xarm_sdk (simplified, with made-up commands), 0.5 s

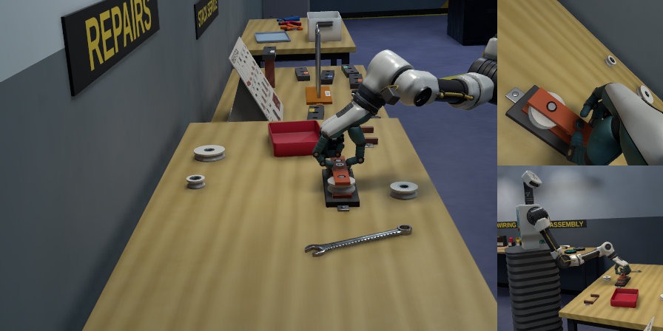R 524 -346 48, 0 1 -100, 76 -65 0, 13, tips 17 27 106, 18 67 108, 6 44 74, -10 41 65, -22 39 59. Base. Camera 1541 541 534, -62 -71 -33, -75 66 -4
arm.set_servo_cartesian([524.4, -345.9, 48.2, -179.8, -0.6, 49.8])
arm.set_gripper_position(117)
arm.move_thumb(17.4, 27.0, 106.3)
arm.move_index(17.7, 67.0, 108.2)
arm.move_middle(6.2, 43.5, 74.0)
arm.move_ring(-10.0, 40.9, 65.5)
arm.move_little(-21.6, 38.9, 59.3)
base.move(0.0, 0.0, 0.0)

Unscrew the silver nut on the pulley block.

arm.set_servo_cartesian([523.1, -343.7, 46.5, -180.1, -0.1, -8.3])
arm.move_thumb(17.5, 27.0, 106.3)
arm.move_index(18.1, 67.0, 108.2)
arm.move_middle(6.2, 43.6, 73.8)
arm.move_ring(-10.0, 40.9, 65.7)
arm.move_little(-21.1, 39.2, 59.4)
base.move(0.1, 0.0, 0.0)
